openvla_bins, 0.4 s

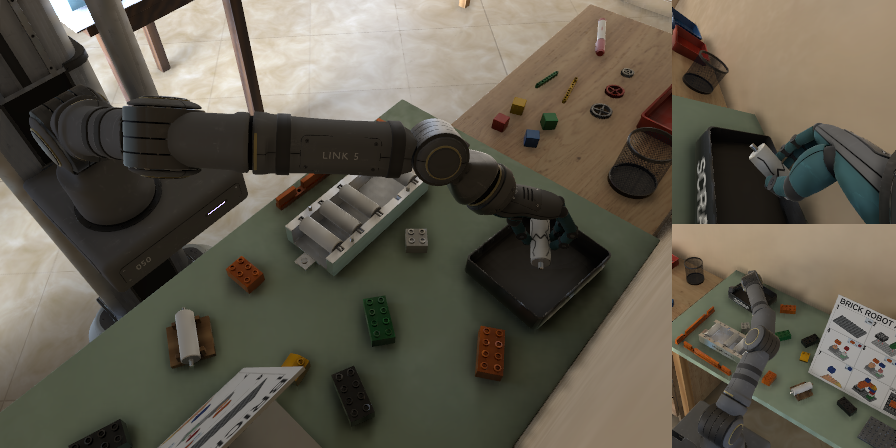R 276 19 703, 32 62 72, 93 -3 -38, 20, tips 13 24 104, 18 56 106, 3 57 105. Base. Camera 658, -5 -60 -80

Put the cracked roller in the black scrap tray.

130 131 129 128 130 129 16 128 128 128 128 128 128 128 128 128 128 128 128
